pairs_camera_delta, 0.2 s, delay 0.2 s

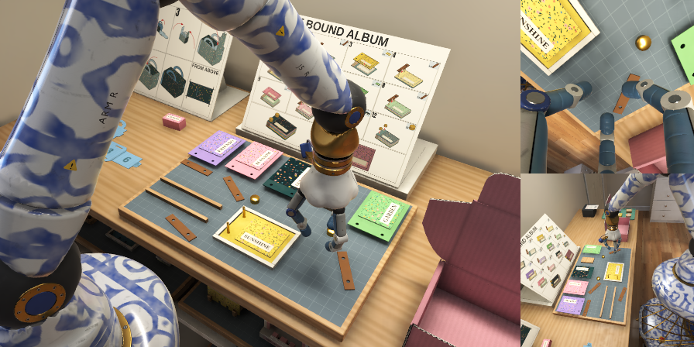R 109 101 764, 1 77 63, 98 11 -15, 39, tips 0 -28 146, 23 13 146, -25 14 146. Base. Camera 658, 0 -78 -63

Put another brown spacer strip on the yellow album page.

position x=+51 y=+36 z=+0 rotation rx=-0.1 ry=-9.0 rz=-7.6 grip=-13 thumb thumb_x=+0 thumb_y=+5 thumb_z=-1 index index_x=-6 index_y=-3 index_z=-1 middle middle_x=+5 middle_y=-3 middle_z=-1 | base forward=+0 left=+0 turn_left=+0.0
